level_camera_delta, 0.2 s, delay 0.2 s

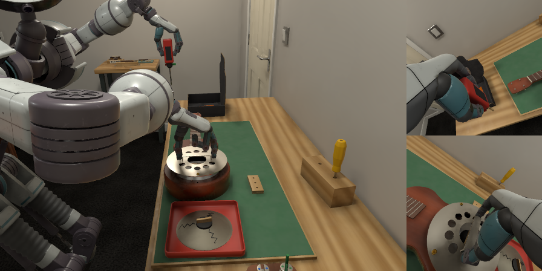R -32 464 842, 0 100 0, 100 0 4, 61, tips 22 3 154, 22 113 155, 9 55 79. L -166 236 1428, 0 100 -1, -99 0 -14, 36, tips 22 -26 153, 30 -82 155, 7 -84 154. Base. Camera 585, -1 43 90, 100 2 0

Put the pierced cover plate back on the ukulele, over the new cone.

R499509496500500500485t501524500i502476500m500500500 L499499500500500500485t503472493i500517495m500509497 B500500500
